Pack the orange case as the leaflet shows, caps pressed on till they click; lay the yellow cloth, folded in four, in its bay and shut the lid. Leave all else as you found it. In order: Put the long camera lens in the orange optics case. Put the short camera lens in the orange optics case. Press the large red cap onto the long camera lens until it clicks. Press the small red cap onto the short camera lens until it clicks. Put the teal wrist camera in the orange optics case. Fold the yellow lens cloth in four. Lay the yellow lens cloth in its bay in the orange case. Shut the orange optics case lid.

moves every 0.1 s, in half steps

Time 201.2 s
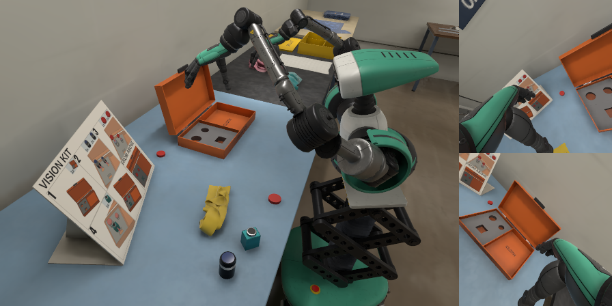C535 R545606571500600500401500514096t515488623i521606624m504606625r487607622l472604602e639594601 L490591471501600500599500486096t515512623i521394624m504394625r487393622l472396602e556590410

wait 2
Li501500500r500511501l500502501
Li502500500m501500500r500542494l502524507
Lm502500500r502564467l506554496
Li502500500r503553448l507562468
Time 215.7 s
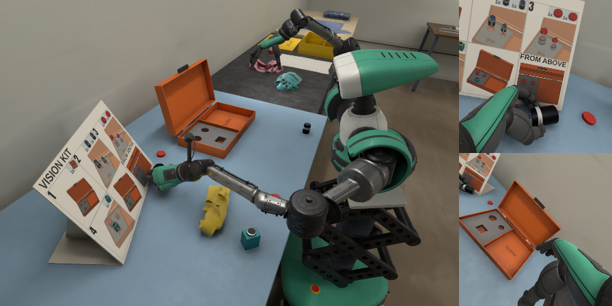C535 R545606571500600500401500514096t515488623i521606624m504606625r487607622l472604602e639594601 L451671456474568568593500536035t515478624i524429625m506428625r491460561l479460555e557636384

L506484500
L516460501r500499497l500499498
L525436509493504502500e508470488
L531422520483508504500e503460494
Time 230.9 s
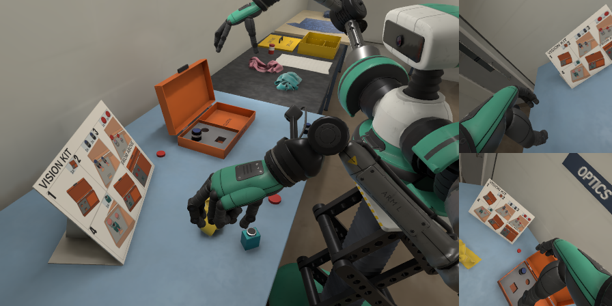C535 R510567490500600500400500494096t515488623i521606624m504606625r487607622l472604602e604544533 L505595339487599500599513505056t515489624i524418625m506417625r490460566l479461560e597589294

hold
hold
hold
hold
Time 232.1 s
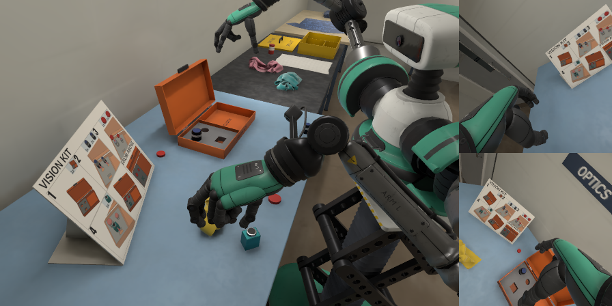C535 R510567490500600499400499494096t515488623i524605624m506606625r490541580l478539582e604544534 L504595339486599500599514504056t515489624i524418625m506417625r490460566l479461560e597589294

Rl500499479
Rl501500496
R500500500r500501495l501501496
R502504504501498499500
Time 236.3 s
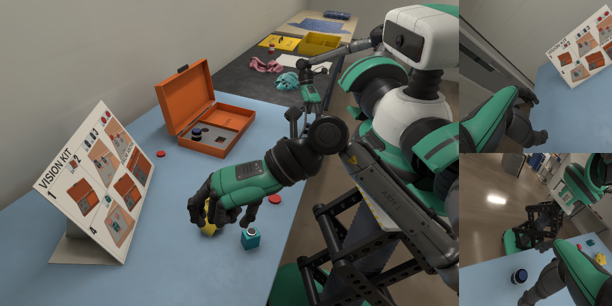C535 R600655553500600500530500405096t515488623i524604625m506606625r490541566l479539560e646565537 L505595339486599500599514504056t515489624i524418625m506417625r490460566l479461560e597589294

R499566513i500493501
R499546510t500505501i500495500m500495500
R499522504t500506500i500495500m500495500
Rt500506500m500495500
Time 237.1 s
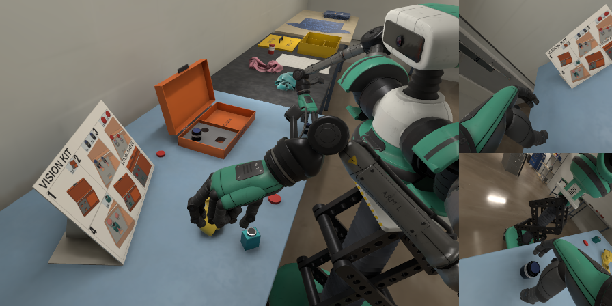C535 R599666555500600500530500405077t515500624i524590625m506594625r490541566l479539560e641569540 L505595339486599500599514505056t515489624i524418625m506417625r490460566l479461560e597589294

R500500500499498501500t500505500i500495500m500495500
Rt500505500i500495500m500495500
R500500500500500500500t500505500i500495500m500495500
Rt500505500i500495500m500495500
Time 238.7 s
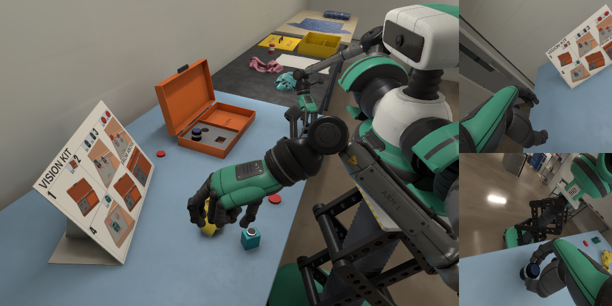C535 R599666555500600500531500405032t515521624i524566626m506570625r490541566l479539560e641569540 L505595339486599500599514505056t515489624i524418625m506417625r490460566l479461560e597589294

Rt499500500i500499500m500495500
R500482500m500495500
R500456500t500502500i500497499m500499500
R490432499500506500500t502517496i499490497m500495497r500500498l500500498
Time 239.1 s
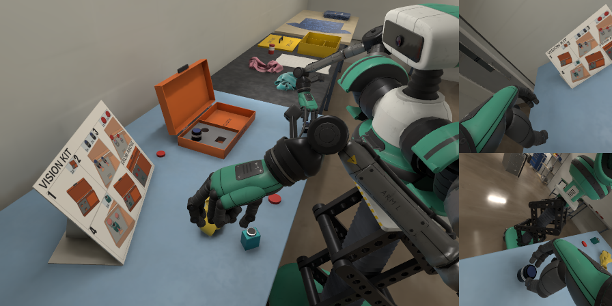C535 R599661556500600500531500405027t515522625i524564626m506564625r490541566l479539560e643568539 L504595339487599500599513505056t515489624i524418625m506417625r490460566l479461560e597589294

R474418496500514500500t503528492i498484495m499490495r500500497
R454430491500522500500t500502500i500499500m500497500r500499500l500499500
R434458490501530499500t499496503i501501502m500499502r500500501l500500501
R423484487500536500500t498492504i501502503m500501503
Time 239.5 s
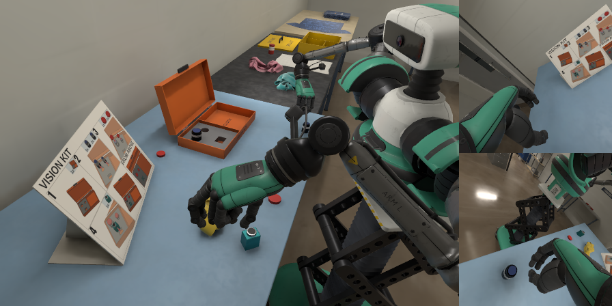C535 R590647554500600501516501401010t516534623i524557624m506559624r490540565l478539559e644565538 L505595339486599500599514505056t515489624i524418625m506417625r490460566l479461560e597589294

R420496485500538500500t499500501m500497501
R420500485500538500500t500505500i500495500m500496500
R423500485500538500500t500505500i500494500m500495500
R423500485501538501500t500505500m500495500
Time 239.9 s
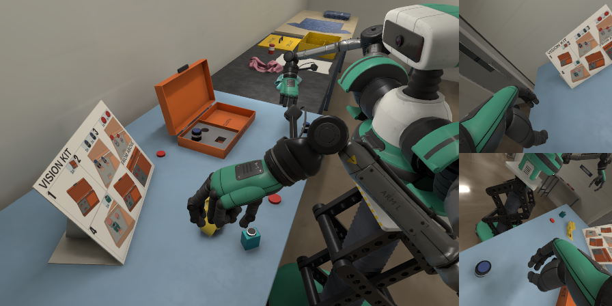C535 R573647551501600500488500401004t515535624i524553626m506556625r490541566l478539559e639568541 L504595339486599500599514504056t515489624i524418625m506417625r490460566l479461560e597589294

R420500485500538503500t500504500m500495500
R420500485500538503500t500504500
R421500486501538501500t500504500
R421500486501538501500t500504500
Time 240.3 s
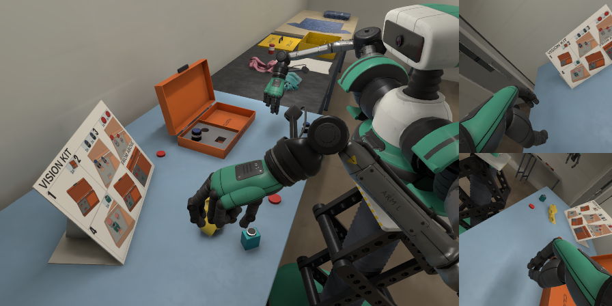C535 R556647548501600500461500408000t515539624i524550626m506551625r490541566l478539559e633571543 L504595339486599500599514504056t515489624i524418625m506417625r490460566l479461560e597589294

R421500486501538501500t501510497i498495498m500495498r500500499l501500499
R420500485501538501500t503522490i497489495m499489494r500500497l501500497
R421502483501538501500t502519492i497490496m499490495
R423502485501538501500t501513495i498494497m499494497r500500497
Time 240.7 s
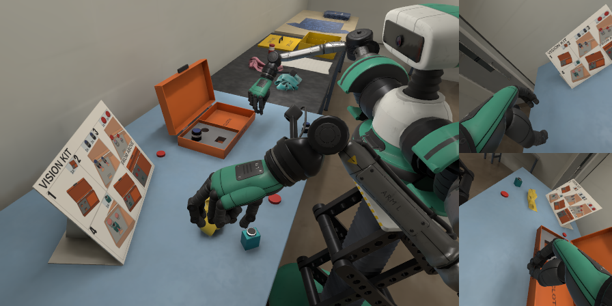C535 R539647545501600500437501422000t515544623i524549625m506549624r490540564l479539557e627573545 L505595339486599500599514505056t515489624i524418625m506417625r490460566l479461560e597589294

R421500486500538503500t500503499i498498499m500498499r500500497l501500498
R420500485500538503500t500500499i500500499m499500500l501500498
R420500485501538501500r499500497l500500498
R421500486501538501500r499501498l500501498
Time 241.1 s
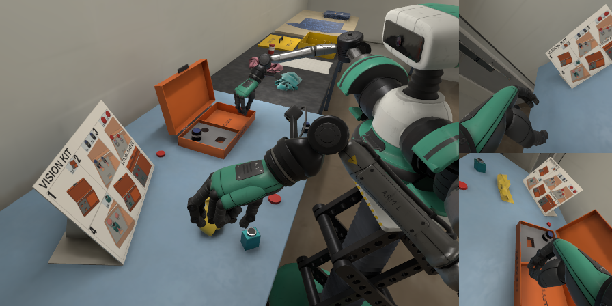C535 R523647542501600499418501442000t515542623i524550625m505550625r490540561l479539555e619576546 L505595339486599500599514505056t515489624i524418625m506417625r490460566l479461560e597589294

R418500486503538503500m500499500l499501499
R418500486503538503500r500501500l500501500
R420500485501538501500t500502500i499498500l500500501
R420498488501538501500
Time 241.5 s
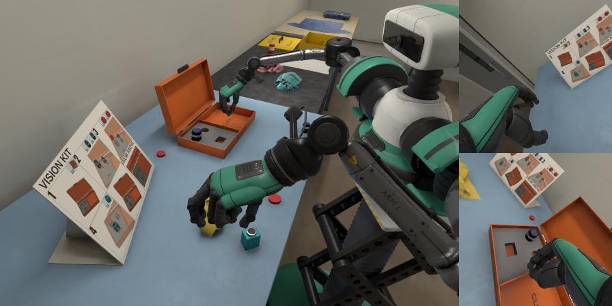C535 R506647539501600499406501467000t515542623i524550625m505550625r490541560l478541554e609583547 L505595339486599500599514505056t515489624i524418625m506417625r490460566l479461560e597589294

R420500488503538503500
R418504486503538503500m501499499
R420512485503538503500t500503499
R433522488503532503500
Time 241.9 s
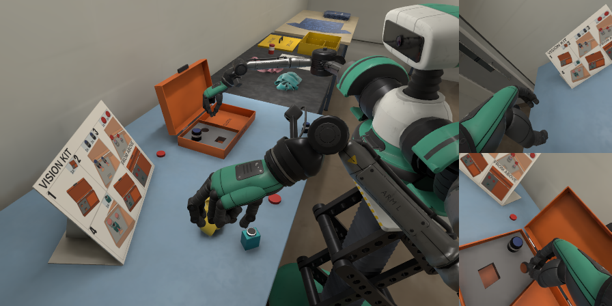C535 R489648536501600499400501494000t515541624i524550625m506550625r490541560l478540555e596593545 L505595339486599500599514505056t515489624i524418625m506417625r490460566l479461560e597589294

R456532493501520501500r500500501
R479530497501510501500
R493516499
hold
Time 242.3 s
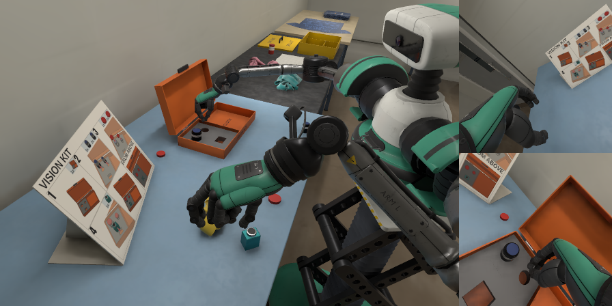C535 R483654535500600500400500504000t515542624i524550625m507550625r490541561l478540555e590598542 L504595339487599500599513504056t515489624i524418625m506417625r490460566l479461560e597589294

hold
R504498498
R521488497500492500500t500499500i500502500m500502500l501500501
R542478498500480500500t499486502i501514502m501515502r500500502l500500502
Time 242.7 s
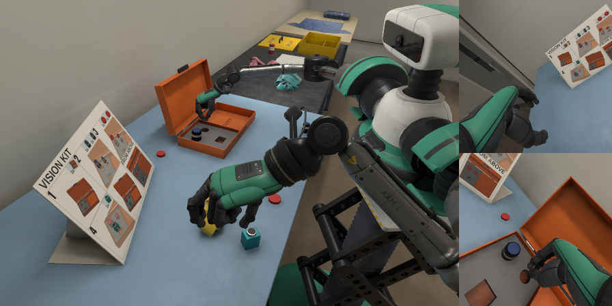C535 R484653534500600500400500501000t515541624i524550625m507550625r490541561l478540555e592596543 L504596339487599500599513505056t515489624i524418625m506417625r490460566l479461560e597589294

R566476498500470500500t499474501i501525501m501526501r500499505
R582478501499464499500t500472500i502529500m500527500
R590486511499460499500t501481499i499519499m499519499r500499503l500500502
R592496517499460499500i499510499
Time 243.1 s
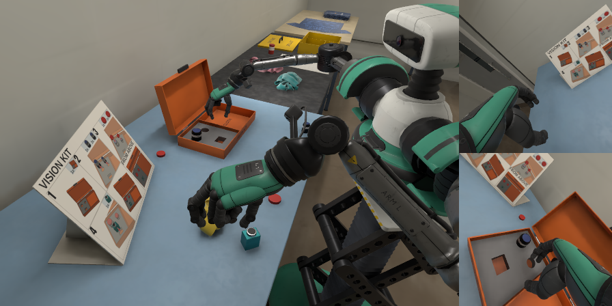C535 R500648535499600501403500477049t515514625i525579626m507578626r490540565l478540557e605585547 L505595339486599500599514504056t515489624i524418625m506417625r490460566l479461560e597589294

R593502519499460499500
R593502519499460499500
R593502522499460499500l500499501
R593500522497458497500
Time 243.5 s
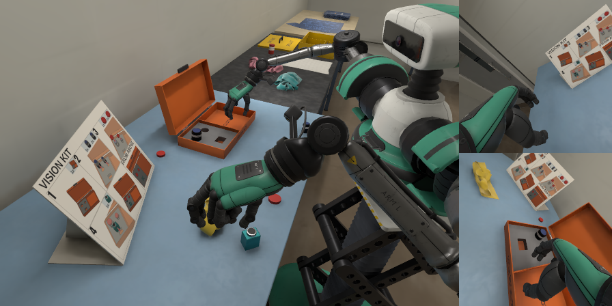C535 R520649539499600501413500450055t515511624i524582626m506582625r490540566l478540558e618574546 L504595339487599500599513505056t515489624i524418625m506417625r490460566l479461560e597589294

R593500522497458497500
R592500520499460499500l501500501e548492492
R592502520499460499500
R592502520499460499500
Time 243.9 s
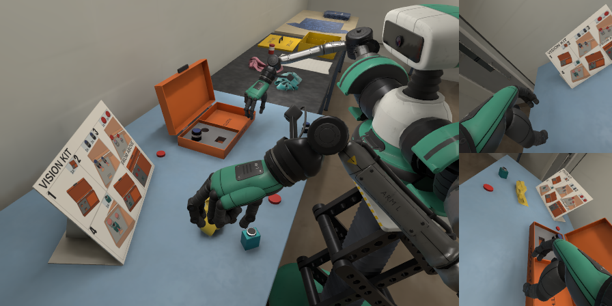C535 R539649544499600501432500427055t515511624i524582626m506582625r490540566l479539560e628571544 L505595339487599500599513505056t515489624i524418625m506417625r490460566l479461560e596589294

R593502522499460499500
R593500522499460499500
R593500522499460499500
R593502522497460497500
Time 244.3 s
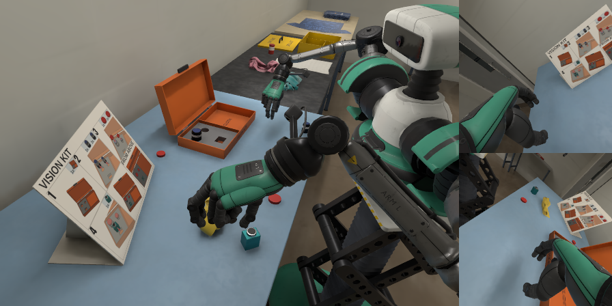C535 R559649548499600501455500411055t515511624i524582626m506582625r490540566l479539560e637569542 L505595339486599500599514505056t515489624i524418625m506417625r490460566l479461560e596589294

R593502522500458497500
R593502522500458497500
R592500520499460499500
R590502522499460499500
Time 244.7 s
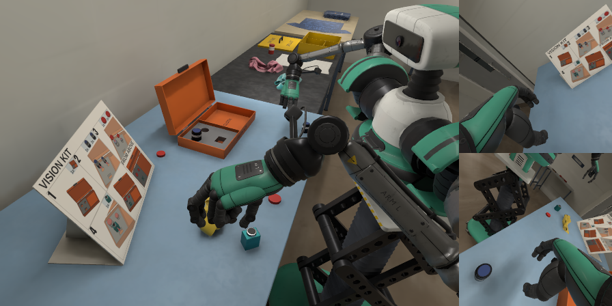C535 R579650552499600501484500401055t515511624i524582626m506582625r490540566l479539560e643567539 L504595339487599500599513504056t515489624i524418625m506417625r490460566l479461560e596589294

R593508522499460499500
R589516520499462499500
R566526516499472499500
R540534509500482497500
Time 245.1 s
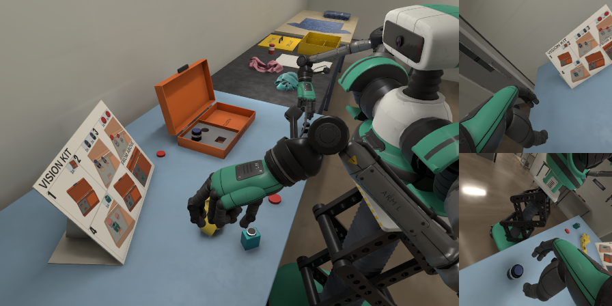C535 R596653556499600500509500400055t515511624i524582626m506582625r490540566l479539560e647566536 L505595339486599500599514504056t515489624i524418625m506417625r490460566l479461560e596589294

R519524503500490497500
R506508503
hold
hold
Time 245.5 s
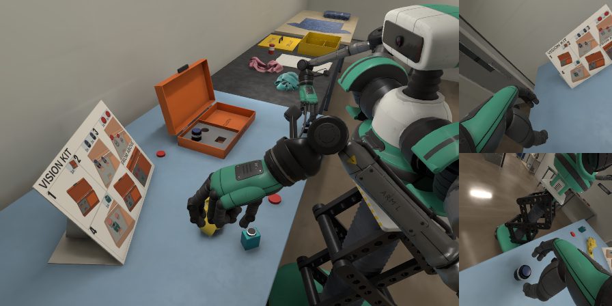C535 R599656557500600500513500401055t515511624i524582626m506582625r490540566l479539560e646567537 L504595339486599500599514505056t515489624i524418625m506417625r490460566l479461560e596589294

hold
hold
R500524500t500505500i500495500m500495500
R503548500
R503548503t500505500i500495500m500495500
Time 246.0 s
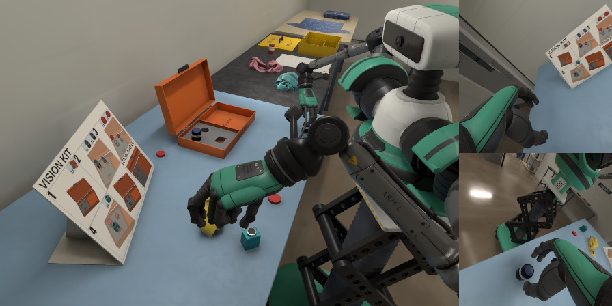C535 R599661557500600500513500401049t515514624i524578626m506578625r490540566l479539560e645569538 L505595339486599500599514505056t515489624i524418625m506417625r490460566l479461560e596589294

R503532503t500504500i500494500m500495500
R501516501t500504500i500494500m500495500
Ri500494500m500495500
Rt500504500i500493500m500495500
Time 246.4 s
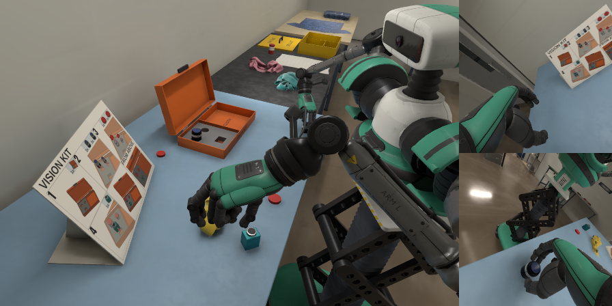C535 R599666557500600500513500401038t516519624i524572626m506572625r490540566l479539560e643570539 L505595339486599500599514505056t515489624i524418625m506417625r490460566l479461560e596589294

Rt499504500i500493500m500495500
R500500500t499504500i500493500m500495500
Rt500504500i499493500m500495500
Rt500504500m500495500
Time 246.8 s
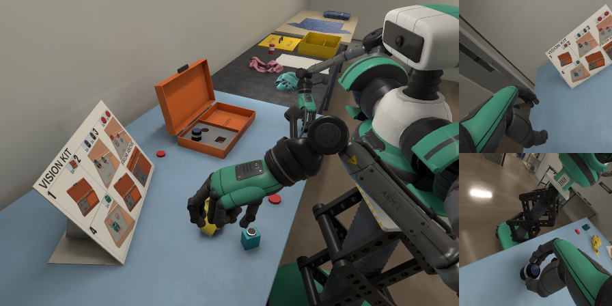C535 R599666557500600500513500401029t515522624i524565626m506567626r490540566l479539560e643570539 L505595339486599500599514505056t515489624i524418625m506417625r490460566l479461560e596589294

Rt500501500i499497499m500499500
Rt501514497i499492497m500495497r500500499l500500499
Rt503527492i498487495m500489495r500500497l500500497
Rt504535487i497483493m499485493
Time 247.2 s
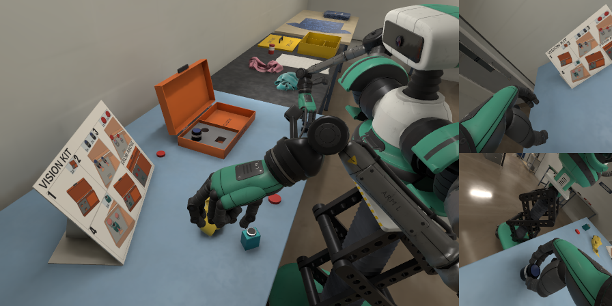C535 R599666557500600500513500401026t515523624i524563626m506565625r490540565l479540559e643570539 L505595339486599500599514505056t515489624i524418625m506417625r490460566l479461560e596589294

Rr500500497
Rt504534487i497482493m499484493r500500497l501501498
Rt504533488i498481493l501501498
Rt503533488r500500497l501501498
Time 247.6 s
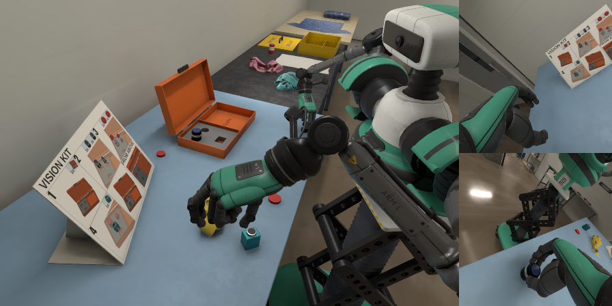C535 R599666557500600500513500401024t515525624i523563625m506565625r490540562l479540556e643570539 L505595339486599500599514505056t515489624i524418625m506417625r490460566l479461560e596589294

R500498497r500500497l500500498
hold
R500498500r500501497l500500498
hold
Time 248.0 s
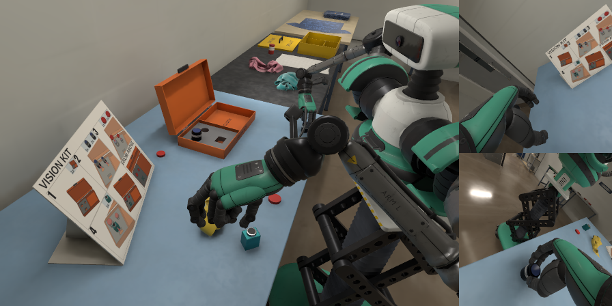C535 R599666557500600500513500401024t514525624i525562625m506565625r490540558l479540553e643570539 L505595339486599500599514505056t515489624i524418625m506417625r490460566l479461560e596589294

Rt505533488i496483494l500501498
R500484500
R500460500r499501499
R493434499500502500500
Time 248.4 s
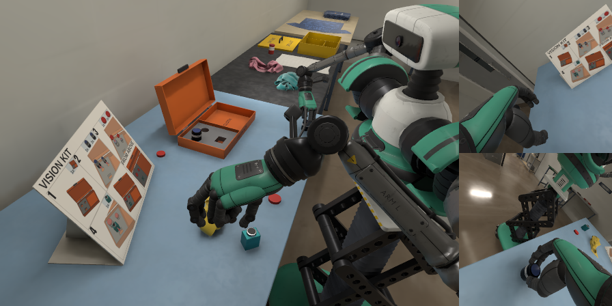C535 R599662557500600500513500401024t514525624i525562626m506565625r490541557l478541552e645569538 L504595339487599500599513504056t515489624i524418625m506417625r490460566l479461560e596589294

R477416496500510500500
R457426491500520500500i496482493r500502499e505478491
R434456487500528500500
R418482483500534500500
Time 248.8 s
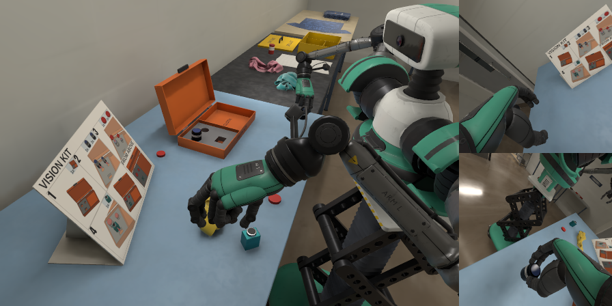C535 R590647555500600501500501400024t514525624i524562626m506565625r490543556l478541551e646565537 L505595339486599500599514505056t515489624i524418625m506417625r490460566l479461560e597589294

R413494484500538500500
R413498484500538500500
R414500482500536500500
R415500481501536501500
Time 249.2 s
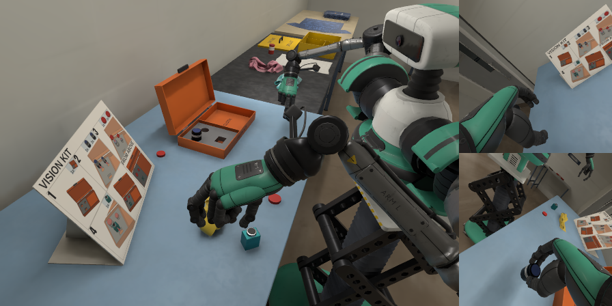C535 R572647552501600500474500404024t514525624i524562626m506565625r490543556l478541551e640567540 L504595339487599500599513505056t515489624i524418625m506417625r490460566l479461560e597589294

R415500484501538501500
R415500484500538503500
R414500482500538503500
R414500482501538501500
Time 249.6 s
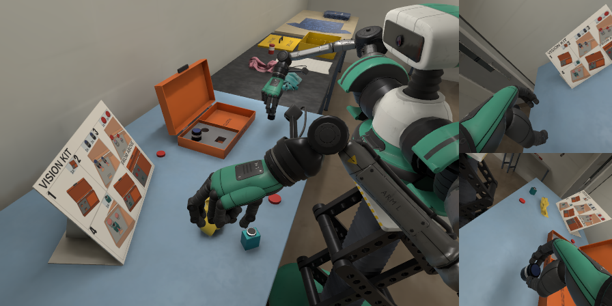C535 R554647548500600500448500414024t514525624i524562626m506565625r490543556l478541551e634570543 L504595339486599500599514505056t515489624i524418625m506417625r490460566l479461560e597589294

R414500482501538501500
R414500482501536501500
R414498482501536501500
R413500484501538501500e458506508
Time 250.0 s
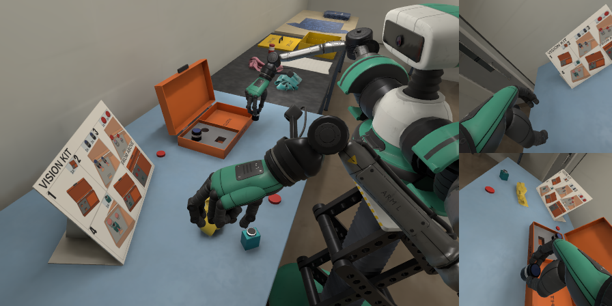C535 R535647545501600500427501431024t514525624i524562626m506565625r490543556l478541551e626572545 L505595339486599500599514505056t515489624i524418625m506417625r490460566l479461560e597589294

R413500484502538504500
R415500484503538503500
R415498484501538501500
R413498484501538501500
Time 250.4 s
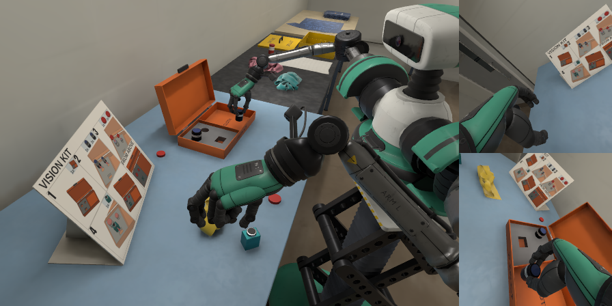C535 R517647541501600500411501454024t514525624i524562626m506565625r490543556l478541551e616575546 L505595339486599500599514505056t515489624i524418625m506417625r490460566l479461560e597589294

R413500484503538503500
R413500484503538503500
R413498484501536501500
R411502485503536503500
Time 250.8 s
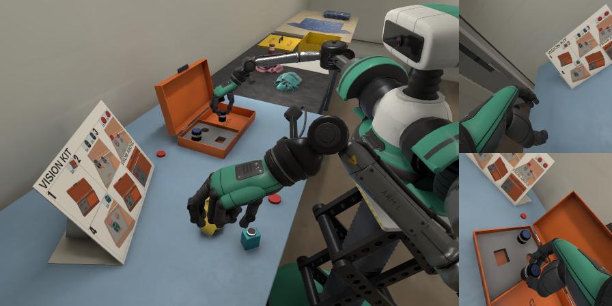C535 R499647538501600499402501479024t514525624i524562626m506565625r490543556l478541551e604586547 L504595339486599500599514505056t515489624i524418625m506417625r490460566l479461560e597589294

R410510484503538503500
R425520484503532503500
R451532489503522503500
R477532496
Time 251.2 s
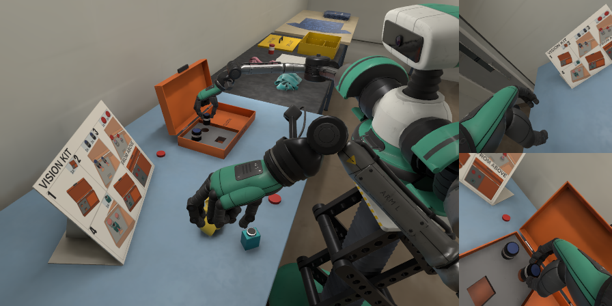C535 R485650535501600500400501500024t514525624i524562626m506565625r490543556l478541551e591598543 L504595339487599500599513505056t515489624i524418625m506417625r490460566l479461560e597589294

R493516499501504501500
hold
hold
hold
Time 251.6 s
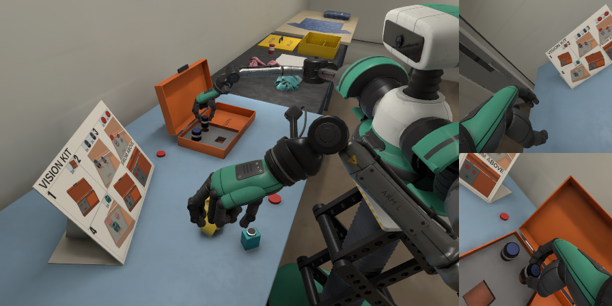C535 R483654534500600500400500504024t514525624i524562626m506565625r490543556l478541551e590599542 L505595339486599500599514504056t515489624i524418625m506417625r490460566l479461560e597589294

R499520510
R498536517499500501500
R499528513
hold
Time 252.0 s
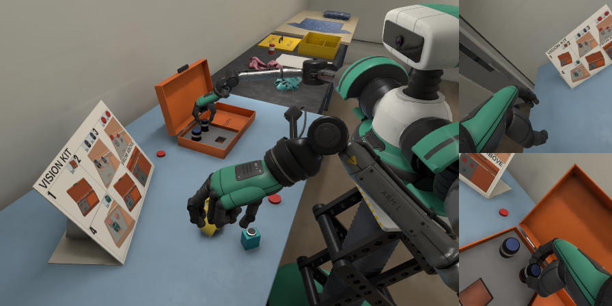C535 R482659537500600500400500504024t514525624i524562626m506565625r490543556l478541551e590601542 L504595339487599500599513505056t515489624i524418625m506417625r490460566l479461560e597589294

hold
hold
hold
Rt505534487m500485494
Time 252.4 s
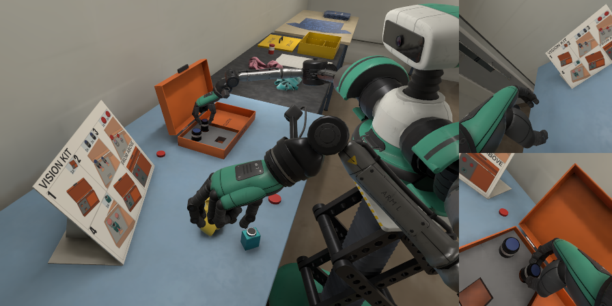C535 R482659537500600500400500504024t514525624i524562626m506565625r490543556l478541551e590601542 L504595339486599500599514505056t515489624i524418625m506417625r490460566l479461560e597589294

R501504501
R501508499
R501510499
R500510500
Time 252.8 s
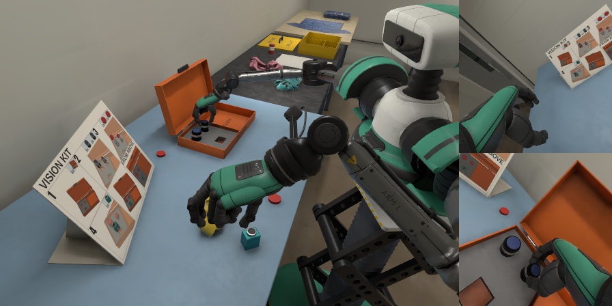C535 R483660537500600500400500504024t514525624i524562626m506565625r490543556l478541551e590601542 L504595339486599500599513505056t515489624i524418625m506417625r490460566l479461560e597589294

R500512500
R501512499
R500510500
R500510500
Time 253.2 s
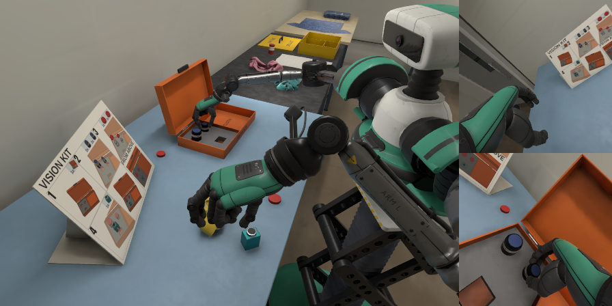C535 R483663537500600500400500504024t514525624i524562626m506565625r490543556l478541551e590602541 L504595339487599500599513504056t515489624i524418625m506417625r490460566l479461560e597589294

R500510500
R501510499
R500510500501500499500
R500510500
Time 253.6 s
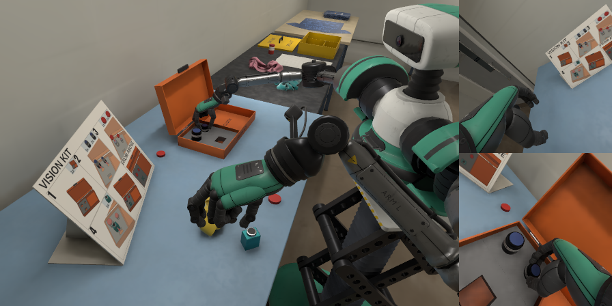C535 R483665537500600500400500504024t514525624i524562626m506565625r490543556l478541551e590603541 L505595339486599500599514504056t515489624i524418625m506417625r490460566l479461560e597589294

R501514499
R501516499
R500500500
hold
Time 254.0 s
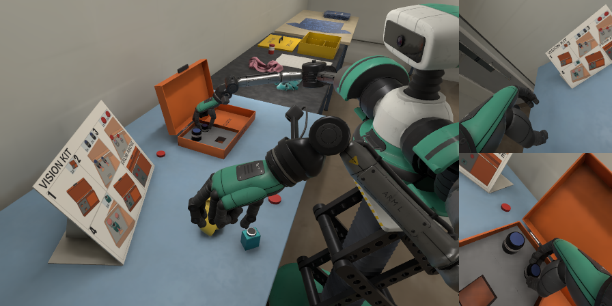C535 R483665537500600500400500504024t514525624i524562626m506565625r490543556l478541551e590603541 L505595339486599500599514505056t515489624i524418625m506417625r490460566l479461560e597589294

R497502500500500500500
R500500500
hold
hold
